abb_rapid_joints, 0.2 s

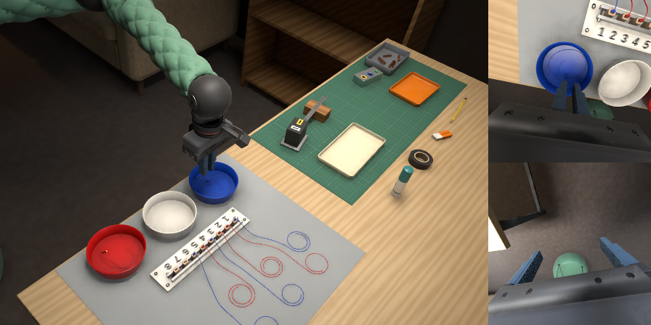R joints 99 39 -87 93 97 -98 54, 831 -178 152, 0 0 -100, 0 -100 0, 110. L joints 106 53 -109 73 101 -87 14, 904 528 71, 0 0 -100, -8 -100 0, 12. Torso joints 466. Camera 1343 -24 819, -37 60 -71, 80 60 9
T_ROB_R: MoveAbsJ [99.0,39.3,-87.0,92.6,97.2,-98.3,54.0], vmax, fine, tool0;
T_ROB_R: g_MoveTo 110.0;
T_ROB_L: MoveAbsJ [106.0,52.8,-108.8,73.3,100.9,-86.9,14.0], vmax, fine, tool0;
T_ROB_L: g_MoveTo 11.7;
Set_torso [466.4];

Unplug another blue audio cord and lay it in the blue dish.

T_ROB_R: MoveAbsJ [99.0,39.3,-87.0,92.5,97.3,-98.3,53.9], vmax, fine, tool0;
T_ROB_L: MoveAbsJ [106.3,48.7,-109.5,70.5,102.4,-86.7,15.1], vmax, fine, tool0;
Set_torso [465.4];
